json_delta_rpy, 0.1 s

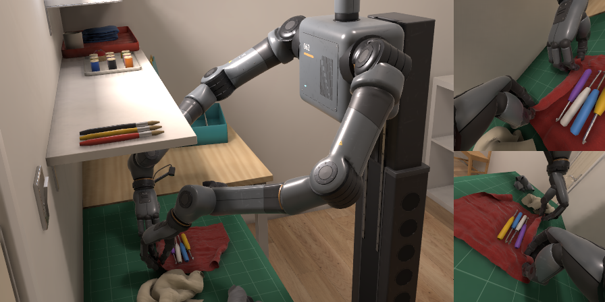R 598 -113 796, -2 1 -100, 17 99 1, 18, tips 18 34 121, 25 66 123, 6 71 124, -15 70 121. L 613 64 822, 4 -3 -100, -91 41 -5, 0, tips 17 -43 121, 24 -57 124, 6 -55 124, -13 -51 121. Base. Camera 731 1206 1581, -25 -89 -38, -95 29 -6

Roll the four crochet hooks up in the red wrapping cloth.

{"right": {"position": {"x": 0.3, "y": 1.3, "z": 0.0}, "grip": 0.05, "index": {"index_x": 0.7, "index_y": -1.3, "index_z": 0.3}, "middle": {"middle_x": 0.0, "middle_y": -1.2, "middle_z": -0.5}}}
